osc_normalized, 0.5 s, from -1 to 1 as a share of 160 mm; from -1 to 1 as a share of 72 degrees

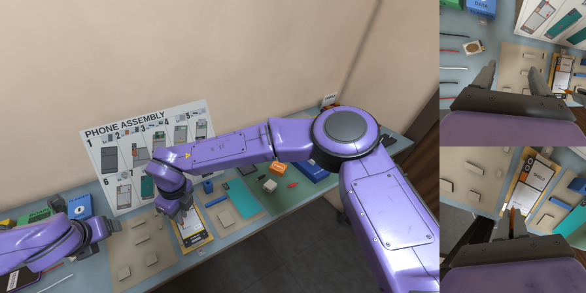R 463 22 907, 0 0 -100, 76 -65 0, 11. L 456 224 909, 49 -3 -87, 22 -96 15, 70. Base. Camera 132 -19 1449, 73 -17 -66, -22 -97 0

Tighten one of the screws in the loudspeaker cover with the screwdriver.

[-0.172, -0.021, -0.020, 0.002, 0.005, 0.218, 1.00, 0.000, 0.000, 0.000, 0.000, 0.000, 0.000, -0.48, 0.000, 0.000, 0.000]
